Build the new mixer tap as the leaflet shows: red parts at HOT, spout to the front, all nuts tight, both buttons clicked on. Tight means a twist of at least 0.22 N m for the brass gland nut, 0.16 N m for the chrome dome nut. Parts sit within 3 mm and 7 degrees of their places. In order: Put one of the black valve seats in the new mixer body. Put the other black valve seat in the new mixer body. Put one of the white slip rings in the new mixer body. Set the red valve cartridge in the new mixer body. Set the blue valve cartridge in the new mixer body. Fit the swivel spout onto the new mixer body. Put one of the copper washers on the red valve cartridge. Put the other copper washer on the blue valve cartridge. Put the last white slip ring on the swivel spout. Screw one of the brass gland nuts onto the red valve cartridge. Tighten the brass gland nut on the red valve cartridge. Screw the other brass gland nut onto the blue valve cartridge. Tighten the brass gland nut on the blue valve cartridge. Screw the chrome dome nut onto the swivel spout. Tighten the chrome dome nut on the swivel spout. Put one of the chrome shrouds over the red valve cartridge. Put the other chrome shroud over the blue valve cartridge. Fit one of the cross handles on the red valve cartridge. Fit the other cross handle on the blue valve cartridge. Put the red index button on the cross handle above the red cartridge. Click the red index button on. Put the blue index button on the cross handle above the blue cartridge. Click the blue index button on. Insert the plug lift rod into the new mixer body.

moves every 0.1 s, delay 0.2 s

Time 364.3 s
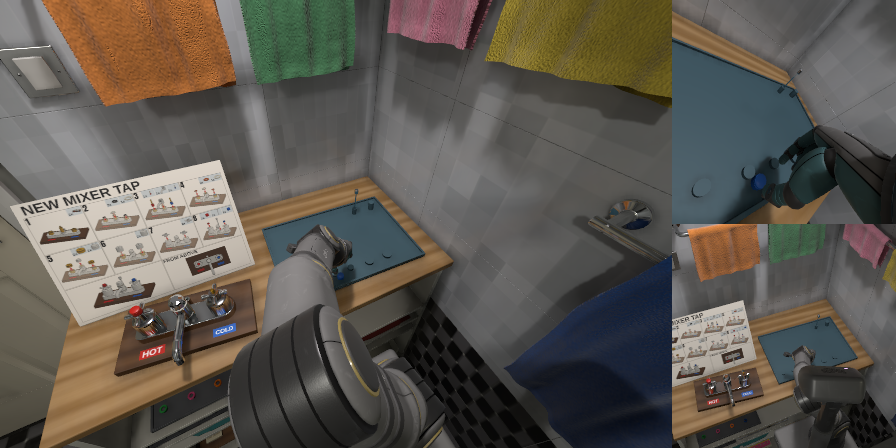C543 R505639358500600500552500585019t513518605i513561605m505537562e498552267

hold
R500507501
R500515501
R500522500
R500524500
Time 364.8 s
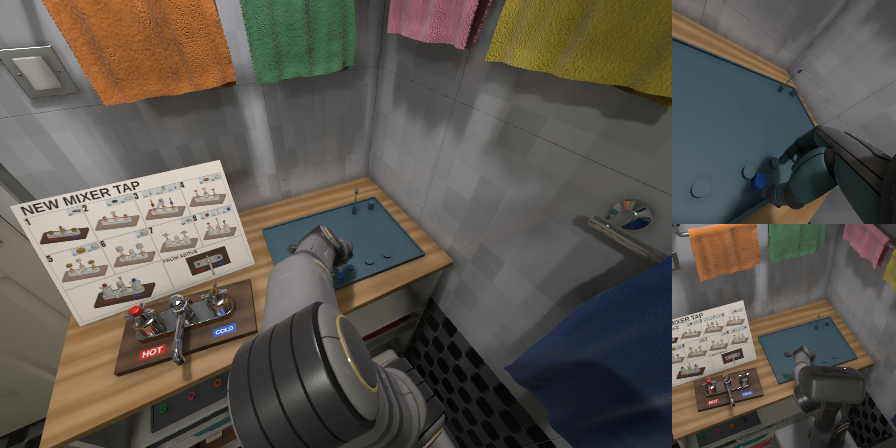C543 R505639358500600500552500585019t513518605i513561605m505537562e498552267

R500520500
R501515501
hold
hold
